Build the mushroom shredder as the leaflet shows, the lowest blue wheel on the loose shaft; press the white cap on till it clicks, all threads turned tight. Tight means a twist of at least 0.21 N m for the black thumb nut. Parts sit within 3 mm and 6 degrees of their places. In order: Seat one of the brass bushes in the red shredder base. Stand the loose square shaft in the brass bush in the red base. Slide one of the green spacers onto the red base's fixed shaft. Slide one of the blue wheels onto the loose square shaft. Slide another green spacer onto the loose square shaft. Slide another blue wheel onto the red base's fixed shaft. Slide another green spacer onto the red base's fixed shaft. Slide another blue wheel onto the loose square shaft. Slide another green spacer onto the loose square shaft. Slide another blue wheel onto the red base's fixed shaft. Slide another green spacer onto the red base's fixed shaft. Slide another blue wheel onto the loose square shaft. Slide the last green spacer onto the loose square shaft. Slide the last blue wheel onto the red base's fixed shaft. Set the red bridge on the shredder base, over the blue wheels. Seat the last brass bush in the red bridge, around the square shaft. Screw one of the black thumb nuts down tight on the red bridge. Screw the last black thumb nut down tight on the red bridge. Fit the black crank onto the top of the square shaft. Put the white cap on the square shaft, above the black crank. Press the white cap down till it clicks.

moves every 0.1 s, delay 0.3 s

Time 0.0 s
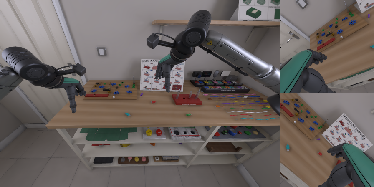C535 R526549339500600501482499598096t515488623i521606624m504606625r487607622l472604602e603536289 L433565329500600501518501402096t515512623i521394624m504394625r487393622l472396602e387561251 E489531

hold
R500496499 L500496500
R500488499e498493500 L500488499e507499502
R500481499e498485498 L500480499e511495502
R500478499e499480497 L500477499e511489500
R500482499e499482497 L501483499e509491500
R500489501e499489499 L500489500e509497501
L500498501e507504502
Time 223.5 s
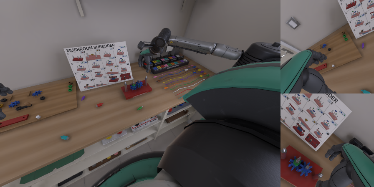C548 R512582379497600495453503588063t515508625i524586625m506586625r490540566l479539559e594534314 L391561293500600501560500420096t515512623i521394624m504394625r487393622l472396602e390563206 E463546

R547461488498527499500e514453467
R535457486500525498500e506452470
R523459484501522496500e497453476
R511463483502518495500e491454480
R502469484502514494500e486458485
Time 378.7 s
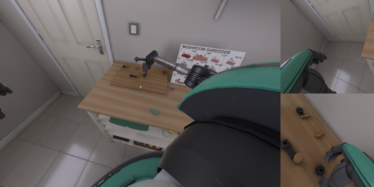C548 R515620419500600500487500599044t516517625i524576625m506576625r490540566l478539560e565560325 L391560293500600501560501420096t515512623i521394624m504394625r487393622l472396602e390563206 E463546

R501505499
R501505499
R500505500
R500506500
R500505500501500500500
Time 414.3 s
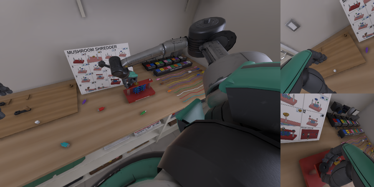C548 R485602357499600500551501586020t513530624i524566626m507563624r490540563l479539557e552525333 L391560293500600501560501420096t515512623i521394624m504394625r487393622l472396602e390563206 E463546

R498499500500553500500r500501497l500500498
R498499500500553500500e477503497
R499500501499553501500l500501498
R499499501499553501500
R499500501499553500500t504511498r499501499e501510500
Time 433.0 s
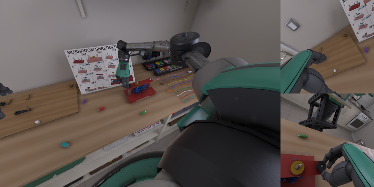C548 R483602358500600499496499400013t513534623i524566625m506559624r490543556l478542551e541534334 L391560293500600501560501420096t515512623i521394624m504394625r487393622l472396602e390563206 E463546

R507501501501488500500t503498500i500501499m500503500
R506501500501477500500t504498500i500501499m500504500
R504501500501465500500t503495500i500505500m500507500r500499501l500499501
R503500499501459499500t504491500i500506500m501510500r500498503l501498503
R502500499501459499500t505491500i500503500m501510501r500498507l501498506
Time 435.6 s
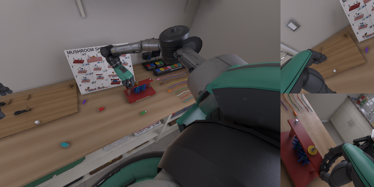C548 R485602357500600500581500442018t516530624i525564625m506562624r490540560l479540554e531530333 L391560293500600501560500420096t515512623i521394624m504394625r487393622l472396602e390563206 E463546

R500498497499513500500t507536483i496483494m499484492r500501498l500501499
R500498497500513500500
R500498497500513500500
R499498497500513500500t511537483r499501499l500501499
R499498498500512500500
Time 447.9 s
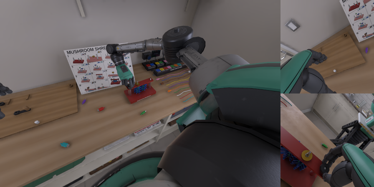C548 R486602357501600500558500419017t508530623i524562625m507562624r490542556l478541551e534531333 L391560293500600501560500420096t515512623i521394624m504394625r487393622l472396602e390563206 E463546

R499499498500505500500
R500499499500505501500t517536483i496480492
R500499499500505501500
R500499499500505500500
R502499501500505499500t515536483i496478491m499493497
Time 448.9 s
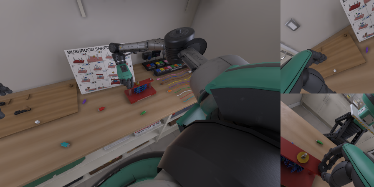C548 R486602356500600500544500410014t512531623i526564625m505556622r490543556l478541551e536531333 L391560293500600501560500420096t515512623i521394624m504394625r487393622l472396602e390563206 E463546

R504499501500513500500
R506499500500514500500t512535483m501501501
R506499500501514499500
R506499500500513499500e510498500
R506499500500510500500e508498501
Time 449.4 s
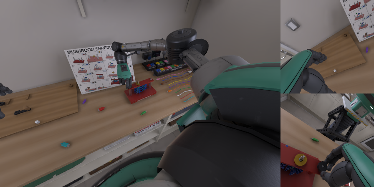C548 R485602356500600500528500404011t515532623i519565625m505552621r490543556l478541551e538532334 L391560293500600501560500420096t515512623i521394624m504394625r487393622l472396602e390563206 E463546

R507499500500506500500t505532485i502481493m500495496e507496500
R508499499500505499500e506498500
R508499499500505499500
R509500501501505499500t510528486i500478492m499494498
R509500502500505499500
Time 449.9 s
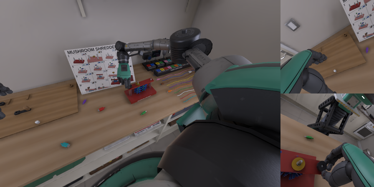C548 R485602356499600500511500401005t511537622i520563625m506551620r490543556l478541551e542531334 L391561293500600501560500420096t515512623i521394624m504394625r487393622l472396602e390563206 E463546

R509500502500507499500m500493497
R509500505501510499500t508522488i496481492m500489495
R509500507500507499500t507520490i495483493m500488495
R510500507500503500500t506518492i495485495m499489496
Rt506514494i496485495
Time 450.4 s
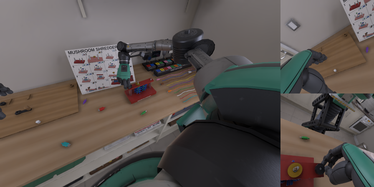C548 R484603356500600500500500400000t512548619i525556624m506555622r490543556l478541551e544532335 L391561293500600501560500420096t515512623i521394624m504394625r487393622l472396602e391563207 E463546

Rt506510496i498486495m500490496
Rt506507497i498488495m501491497
R512502509501497498500t505500500i498494498m501497499r500499502l500499501
R515503512502494498500t505485503i500506499m501508500r500498506l501498506
R515503512502493498500t505474505i501513500m501514501r500499506l501498505
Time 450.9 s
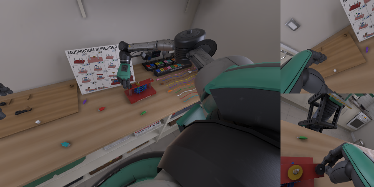C548 R484602356499600499495499400000t511548620i524557626m505556624r490543556l478541551e546532335 L391561293500600501560501420096t515512623i521394624m504394625r487393622l472396602e390563207 E463546

R513503510501489499500t506470506i501512499m500513500r500498507
R511504507501473499500t509467507i500509500m500508501r500499505l500500502
R508507503501456499500t514470505i500503500r500499503
R502504500500448499500t508485502r500500502l500500502
R499499498501446499500t501502500i500499500
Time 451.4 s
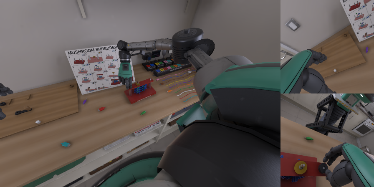C548 R487602358500600501513501401020t507535621i524571625m506570625r490541563l479539556e543532335 L391561293500600501560501420096t515512623i521394624m504394625r487393622l472396602e390563207 E463546

R500498497501446499500t497508500l501500502e492487498
R502498497501446499500t497508500
R503499499501446499500
R503499502501447500500
R502499504501447500500t499504499i501494499
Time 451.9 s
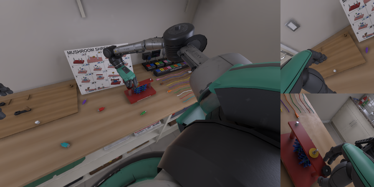C548 R488603358499600501589501454039t516519625i524573626m506572625r490540566l479539559e535529334 L391561293500600501560500420096t515512623i521394624m504394625r487393622l472396602e390563207 E463546

R501499507502446500500i504492499e521484499
R500499510502445500500i505492499e526484498
R499500511502445501500i506493499
R497502511501445501500t500500501i507495500e544501496
R493503510501448501500t500499500e549516495
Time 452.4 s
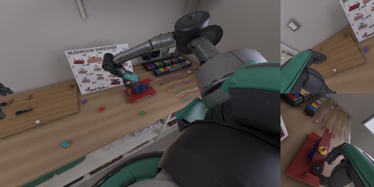C548 R490603356499600499587501549035t515522624i519574625m506572625r490540566l479539559e542522335 L391560293500600501560501420096t515512623i521394624m504394625r487393622l472396602e389563208 E463546

R497503504500467500500i502502500
R501500501500487501500i499504501m501504501
hold
R501499499
R499500500500501500500t500502501i499496500m500497500
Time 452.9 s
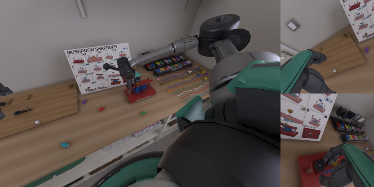C548 R490602357499600499526501596033t515522624i525569625m506571625r490540566l479539559e563522330 L391560293500600500560500420096t515512623i521394624m504394625r487393622l472396602e390563206 E463546

R495500501500503500500t500508501i500493500m500491500
R491500501501509499500t500511500i500493499m499489499
R492499500500527499500t500506500i500493500m500494500
R495499499500545500500t500503500i500498500m500499500
R496499499500553501500t502504499i499497499m500499499r500500499
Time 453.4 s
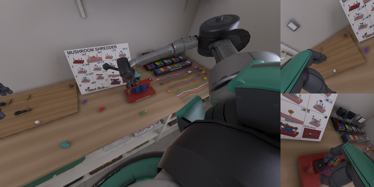C548 R488602357499600500529501596025t515526625i524567626m507566626r490540566l479539559e562523331 L391560293500600501560501420096t515512623i521394624m504394625r487393622l472396602e389563206 E463546

R496499499500555500500t504509497i499495498m500497498r500500497l500500498
R496499500499555500500t506512496i499494498m500496498e463506500
R497500501499555500500r500500497l501500497e467501498
R497499502500555500500t508508498i499494498r500500497e473500497
R497498504501556500500t507507499i499494499m500498500r500500497l501501498
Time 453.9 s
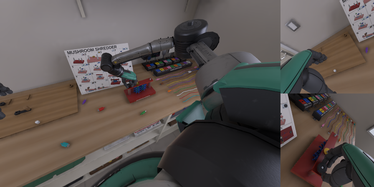C548 R487602357500600500591500541016t511531624i524564625m506560624r490540565l479539558e543526334 L391560293500600501560501420096t515512623i521394624m504394625r487393622l472396602e390563207 E463546

R497498505501556501500r500500497l500500498
R499499506500556501500t508505500i499494499r500500497l500500498
R500500506499555501500t509505499i499493498m500498500l500500498e508508501
R501500506500555500500t509504500i499493498r500501497l500501498
R501500506500556500500t509499501i499494499l500501498
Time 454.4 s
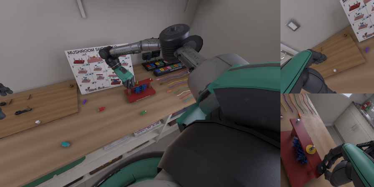C548 R485602357500600501582500443006t507538622i524563626m506557623r490540560l479540555e531529333 L391560293500600501560501420096t515512623i521394624m504394625r487393622l472396602e390563207 E463546

R502500507500553501500t509496502i499496499m500500501
R504500507500534501500t508494503r499502500l500501500
Rt508493503r500501501l500500501
R505502504500503500500t508492504i500498500r500500503l500499502
Rt508491504m499500500r500499503l501499503
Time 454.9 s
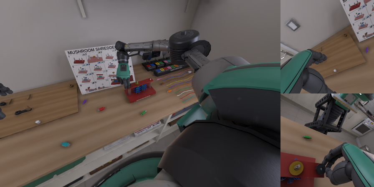C548 R484602358500600500500500400000t507545620i523560625m507557625r490541557l478541552e541533334 L391560293500600501560501420096t515512623i521394624m504394625r487393622l472396602e390563207 E463546

R506503504500500499500l501500502
R509504507500497499500t507488504i500501500m500504501r500500502l500500502
R511506509500495500500t507481504i500508500m501511501r500500503l500499503
R511507508500493500500t508477504i500511499m500514500r500501503l500499504
R509507506500489499500t509475505i500509499m500511500r500500502l501499503
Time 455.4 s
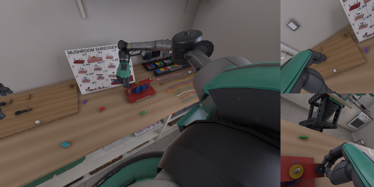C548 R484602358500600500496500400000t507544620i524561626m506558625r490541561l479540555e543533335 L391561293500600501560501420096t515512623i521394624m504394625r487393622l472396602e390563207 E463546

R507508504501478498500t512474505r500500502
R505509503501467499500t513475504m500502500l500500501
R501503501500461500500t504493501r500499501
R500499498501459499500t498503500r500499501e482492498
R500498497501459499500t497507500
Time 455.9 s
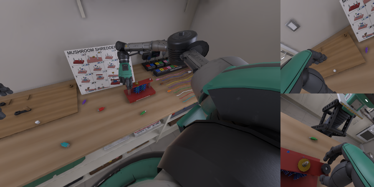C548 R486603359500600500524500403038t516519624i524573625m506573626r490541565l479539559e538533334 L391560293500600501560501420096t515512623i521394624m504394625r487393622l472396602e389563206 E463546

R501499498500462499500t498505500
R502499500500477499500
R501500501500492500500
hold
hold
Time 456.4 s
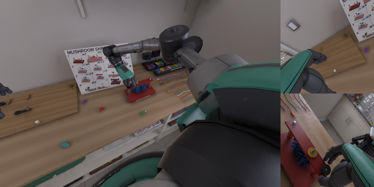C548 R487603359501600500582499443038t516520625i524573625m506573625r490540566l478539560e531530333 L391560293500600501560501420096t515512623i521394624m504394625r487393622l472396602e390563207 E463546

hold
hold
hold
R499500500
hold
hold
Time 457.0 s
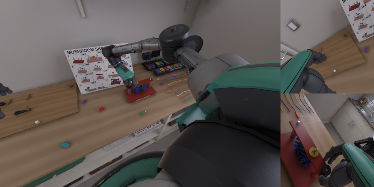C548 R487603359500600500584500445038t516520625i524573625m506573625r490540566l478539560e531530333 L391560293500600501560501420096t515512623i521394624m504394625r487393622l472396602e390563206 E463546

hold
R498498498t499506500i500495500m500494500
R496497496501500501500t499512500i500489500m500488500
Rt500513500i500494501m500488500
R499499499t501506498i499497499m500498499
Rt501507497i499500499m500501498r500500499l501500499
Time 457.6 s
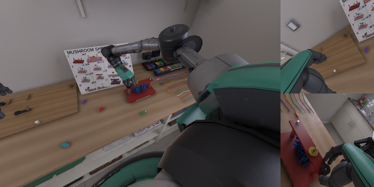C548 R486603358500600500584500445032t515523625i524572625m506570626r490540566l478539560e531530333 L391560293500600501560501420096t515512623i521394624m504394625r487393622l472396602e390563206 E463546

Rt501514496i499493498m500494497r500500498l501501498
Rt500514497i500492499m500492499r500500497l501500497
Rt500515497i500492499m500493499l500500498
R501499500500501500500t501516496i499492498m500494498r500501498l500500498
R501499500499505500500t501518495i499492498m500494498r500501498
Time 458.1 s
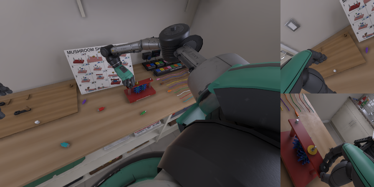C548 R485602358500600501584501445020t515529624i523566625m506563624r490540564l479539558e531529333 L391560293500600501560500420096t515512623i521394624m504394625r487393622l472396602e390563206 E463546

R502499500499510499500t501519494m499493497r500501498l500501498
R502499500499512499500t502520494i499491498
R501499500500513500500t503522493m499492496
R501499500500513500500t505522493i498491497
R501499500500513500500t506523493i498490497m500492497r500500499
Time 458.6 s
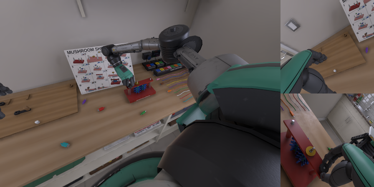C548 R485602358500600500578499437019t513529625i524564625m506561625r490541561l479540555e531530333 L391560293500600501560500420096t515512623i521394624m504394625r487393622l472396602e390563206 E463546

R501499499500513500500t508524492i498490497m500491496
R501499499500513500500t509525492i498489497m500490496l500500499
R501499500500513500500t510527490i498489496
R501499500500512501500t512528490m500489495
R501499500500510501500t513528490i497488496m499488495r499501499
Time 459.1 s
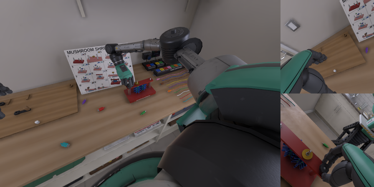C548 R485602358501600500561499421017t510530624i524563625m506561625r490541560l479540555e532531333 L391560293500600501560500420096t515512623i521394624m504394625r487393622l472396602e390563206 E463546

R500499500500507500500t515529489m499487494
R500499500500505500500t516531488i497487495m499486493l500501499
R501499500500505500500i497485494m500488494r500500499
R503499501500505500500t514531487i497483494m500491496
R504499501500505500500t514532486i496482494
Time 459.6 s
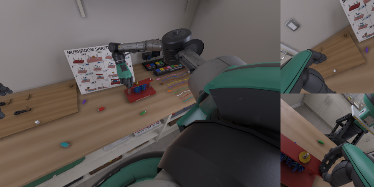C548 R485602358500600499547500412015t510531624i524564625m505558624r490542559l478540554e534532333 L391560293500600501560500420096t515512623i521394624m504394625r487393622l472396602e390563206 E463546

R504498501500508500500
R504499501500511500500t515534485i496481493m500490495r500501499l501500499
R504499501500510500500t516534484m500489494
R504499501500507500500t517535483i497480492
R504499501500505499500t518536483i497479492m499488494r500500499
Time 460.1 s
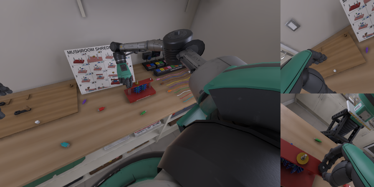C548 R485602358500600499537499407013t510532624i524564625m506557624r490542558l478541553e535533333 L391560293500600501560500420096t515512623i521394624m504394625r487393622l472396602e390563206 E463546

R504498502500505499500t519537481i496479491m498487493
R504499502501505500500
R505499501501506500500t519537480i495477490m499489494r500501499l500501499
R507498501500505499500t518536481m500498500
R508498501500505500500i499476490m500504503
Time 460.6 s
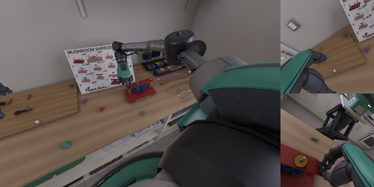C548 R484602358500600499526499404009t510534623i523565625m506553622r490542557l479541552e537533334 L391560293500600501560500420096t515512623i521394624m504394625r487393622l472396602e390563206 E463546

R508498501500505500500
R508498501500505499500
R508499501500505499500t508533483i498480493m500495497
R508499501500505499500
R508498501501508499500t509530485m500496497
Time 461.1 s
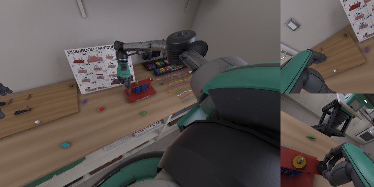C548 R484602358499600499518499402006t512536623i523565625m505550621r490543556l478542551e539533334 L391560293500600501560500420096t515512623i521394624m504394625r487393622l472396602e390563206 E463546

R508498501501511500500t511531485i497479493m500493497e512494501
R508499502500512500500e513496500
R507499501500512500500t511530487m499493498
R508499501500508499500t511527489i497481494m499494498
Rt511523491i497484495m499495499
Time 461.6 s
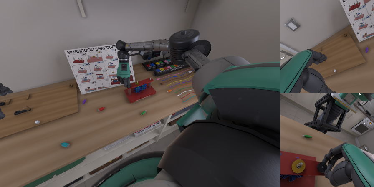C548 R484602358499600500503500400002t507539622i524563626m506549620r490543556l478542551e541533334 L391560293500600501560500420096t515512623i521394624m504394625r487393622l472396602e390563206 E463546

Rt511518494i497486496m500497500
Rt510513496i497489496m500499500
Rt510511497i498490497m500501501
R509501502501497500500t510505499i498494498m501506502r500499501l500499501
R511501503501494500500t509493501i499502499m501515503r500498506l501499503
R511501503501492499500t509484502i499507499m501520503l501498507
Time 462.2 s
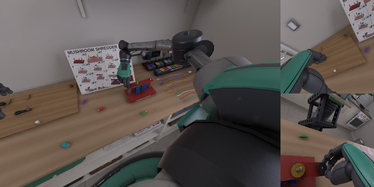C548 R484602358500600499494499400003t506539623i524563626m506550622r490543556l478542551e544533334 L391561293500600501560500420096t515512623i521394624m504394625r487393622l472396602e390563206 E463546

R510501502501488499500t510483502i500507499m501520503r500499504l500498504
R507501499501472500500t508488500i500506499m500514501r500500502l500499502
R502500498501455500500t502495500i500503500m500505500r500500502l500500502
R499500498501447499500t499500500i500501500m500499500
R498499498501446499500i500499500r500500502
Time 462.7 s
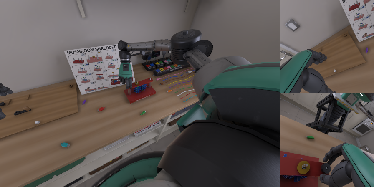C548 R486603359500600501512501401033t515523625i524571625m507571625r490541562l478540557e542533334 L391560293500600501560501420096t515512623i521394624m504394625r487393622l472396602e389563206 E463546

R500498498500446499500i500499500r500500502l500500501e491487498
R502498498500446499500
R503499499501446499500r500499501
R502499499501447500500l501499501
R502499499500447500500
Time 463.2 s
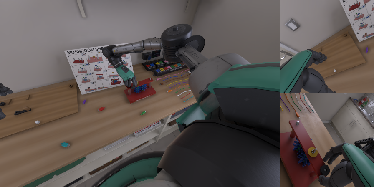C548 R487603358499600500589501455036t515521625i524572625m506572625r490541565l478540559e533529333 L391561293500600501560500420096t515512623i521394624m504394625r487393622l472396602e390563206 E463546

R503499499501447499500t500503499e523483500 Le500501500
R503499500501447499500
R503499500500447499500
R503500500500446500500t500502500e546502497
R503500501500450500500
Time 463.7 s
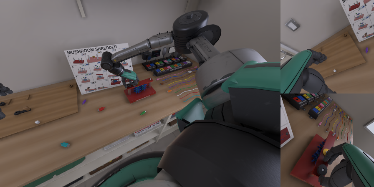C548 R488602358499600500586500552036t515521624i524572625m507572625r490540566l479539560e541521333 L391560293500600501560500420096t515512623i521394624m504394625r487393622l472396602e390563206 E463546

R502500501500469500500t500499500
hold
hold
hold
hold
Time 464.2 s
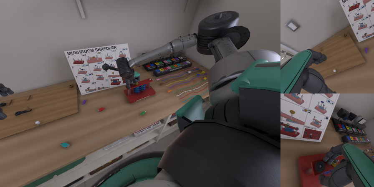C548 R488603358500600499524501597034t515522624i524572625m506572625r490540566l479539560e560521331 L391561293500600501560501420096t515512623i521394624m504394625r487393622l472396602e389563206 E463546

hold
R502499500
hold
hold
R500500501
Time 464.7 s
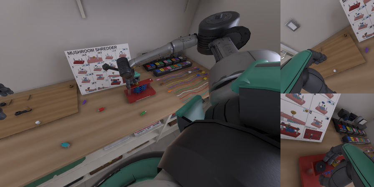C548 R488603358500600499524501597035t515522624i524572625m506572625r490540566l479539560e561521331 L391561293500600501560501420096t515512623i521394624m504394625r487393622l472396602e390563206 E463546

hold
R501500500
R498500499501501500500t500505500i500495500m500494500
R493500499501504500500t500510500i500490500m500489500
R491500499501517500500t500503500i500497500m500498500
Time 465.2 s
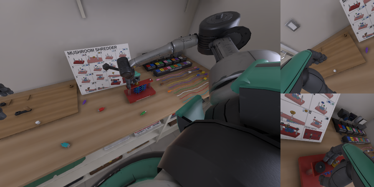C548 R489603358500600499524501597035t515522624i524572625m506572625r490540566l479539560e561521331 L391561293500600501560501420096t515512623i521394624m504394625r487393622l472396602e390563206 E463546

R493500499500537500500t500505499i500498499m500498499r500500499l500500499
R495499499500550500500t502508498i499497499m500498498r500500497l500500497
R496499499500554500500t502511497i499496499m500495498l501500497
R497499500499555500500t502509498i499496499r500500497e465509500
R498500500499555500500t505509498i499494498m499497499r500500497l501501497
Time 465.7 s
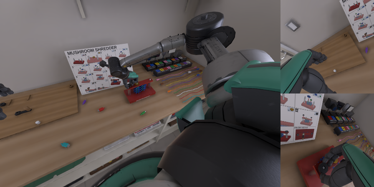C548 R486603358500600500559500581023t514527624i524566625m507565625r490540565l479539559e551522333 L391561293500600501560501420096t515512623i521394624m504394625r487393622l472396602e390563206 E463546

R498500500500555500500t506508499i499494499m499496499e471508498
R497500500500555501500r500500497l500500498
R497499502500555501500t508507499i499493499r500500497l500500498
R498500503499556501500e493513500
R499501503499556500500t507507498i498489497m500497499r500501498l500501498
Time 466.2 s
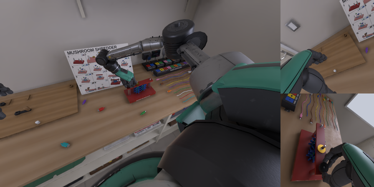C548 R485602358501600500600499492017t510532623i524566625m506561624r490540561l480540555e533526333 L391560293500600501560501420096t515512623i521394624m504394625r487393622l472396602e390563206 E463546

R499500503499555500500
R499501503499555501500
R500501504500556501500t507506499r499501499l500501499
R502500505500544500500
R503499504499522500500
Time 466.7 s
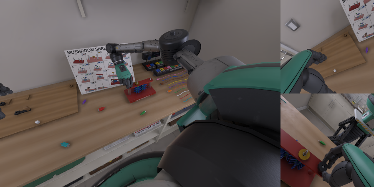C548 R484602358501600500545499411014t512533623i524566625m506559623r491541558l479540552e531533333 L391560293500600501560501420096t515512623i521394624m504394625r487393622l472396602e390563207 E463546

R504500503t505505499i500494499m500499500r500501499l500501499
hold
hold
R509500502501497501500t505503500i499495499m500501501r500501500l500500501
R513500503502494501500t505495501i500500499m501507501r500499504l501498504
